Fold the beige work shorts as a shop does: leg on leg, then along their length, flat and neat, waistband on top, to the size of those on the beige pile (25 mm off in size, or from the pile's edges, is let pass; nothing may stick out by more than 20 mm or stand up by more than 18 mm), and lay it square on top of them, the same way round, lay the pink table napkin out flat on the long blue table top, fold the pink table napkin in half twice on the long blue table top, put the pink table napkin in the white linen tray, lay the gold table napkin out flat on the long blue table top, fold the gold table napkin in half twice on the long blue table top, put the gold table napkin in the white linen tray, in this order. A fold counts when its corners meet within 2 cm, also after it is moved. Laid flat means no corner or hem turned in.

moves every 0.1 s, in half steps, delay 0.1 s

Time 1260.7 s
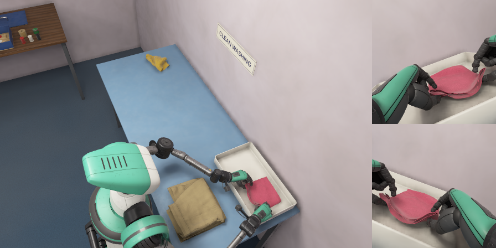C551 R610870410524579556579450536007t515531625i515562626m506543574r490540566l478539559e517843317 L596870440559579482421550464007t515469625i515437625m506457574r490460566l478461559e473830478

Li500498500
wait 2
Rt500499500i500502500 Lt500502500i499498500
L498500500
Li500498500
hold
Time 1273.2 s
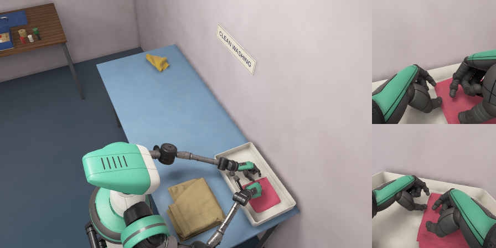C551 R600870441505583555594478525018t515524624i516570625m506543574r490540566l478539559e522844342 L609870454561570463421550464017t515476624i515431625m506456574r490460566l478461559e479829467

R498506502 L500506500
R498506502 L500506500
R500504502
R500502500 L500502498
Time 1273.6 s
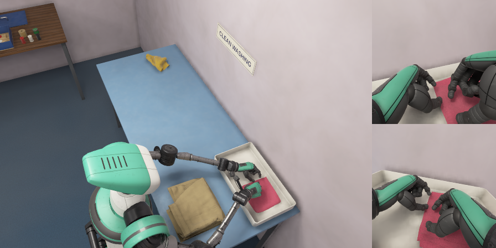C551 R600872442505584554594478525018t515524624i516570625m506543574r490540566l478539559e522844343 L609871453561570463421550464017t515476624i515431625m506456574r490460566l478461559e480829465

L498502500
hold
hold
hold
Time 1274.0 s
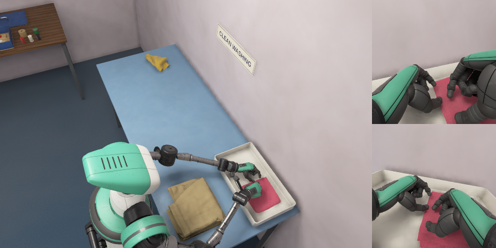C551 R600872442505584554594478525018t515524624i516570625m506543574r490540566l478539559e522844343 L609872453562570463421550464017t515475624i515431625m506456574r490460566l478461559e480829465

L500500500
L500502500
L500502500
L500504500t499501500
hold
